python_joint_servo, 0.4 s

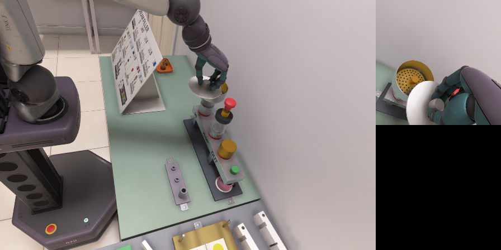R joints 31 8 13 90 6 46 -14, 543 -137 1091, -1 0 -100, 99 -15 -1, 15, tips 16 32 124, 21 61 126, 3 63 126, -12 55 122, -28 57 109. Torso joints 586. Base. Camera 258 -582 1476, 34 56 -75, 93 -31 19
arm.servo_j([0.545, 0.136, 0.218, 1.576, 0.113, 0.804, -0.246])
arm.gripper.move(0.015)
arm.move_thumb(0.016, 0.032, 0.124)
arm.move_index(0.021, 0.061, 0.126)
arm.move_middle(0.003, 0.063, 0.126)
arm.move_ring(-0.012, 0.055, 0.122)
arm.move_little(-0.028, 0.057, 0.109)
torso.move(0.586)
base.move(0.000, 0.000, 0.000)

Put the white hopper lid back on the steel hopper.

arm.servo_j([0.395, 0.278, 0.231, 1.480, -0.054, 0.746, -0.020])
arm.gripper.move(0.001)
arm.move_thumb(0.017, 0.052, 0.117)
arm.move_index(0.021, 0.049, 0.122)
arm.move_middle(0.004, 0.054, 0.122)
arm.move_ring(-0.012, 0.056, 0.122)
arm.move_little(-0.028, 0.058, 0.109)
